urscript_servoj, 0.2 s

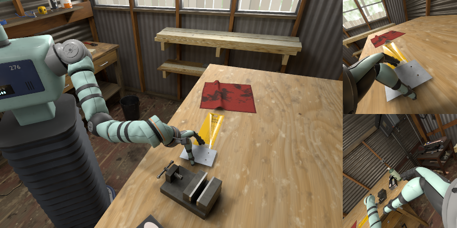R joints 47 66 -22 138 -135 54 -63, 393 -73 1393, 8 99 -13, 98 -10 -19, 81, tips 13 -10 103, 18 89 104, 3 90 105. L joints 47 8 43 75 -28 -113 137, 489 552 1116, 34 37 -87, 71 -71 -3, 81, tips 13 10 103, 18 -89 104, 3 -89 105. Torso joints 424. Camera 926 305 1643, -76 28 -59, 37 93 -3
servoj([0.8245, 1.1558, -0.3853, 2.4115, -2.3589, 0.9472, -1.0994]) # right
rq_move(0) # right
set_thumb([0.013, -0.010, 0.103]) # right
set_index([0.018, 0.089, 0.104]) # right
set_middle([0.003, 0.090, 0.105]) # right
servoj([0.8189, 0.1421, 0.7573, 1.3069, -0.4963, -1.9691, 2.3826]) # left
rq_move(0) # left
set_thumb([0.013, 0.010, 0.103]) # left
set_index([0.018, -0.089, 0.104]) # left
set_middle([0.003, -0.089, 0.105]) # left
set_torso([0.424])

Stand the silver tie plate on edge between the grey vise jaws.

servoj([0.8159, 0.1408, 0.7575, 1.3096, -0.4957, -1.9674, 2.3820]) # left
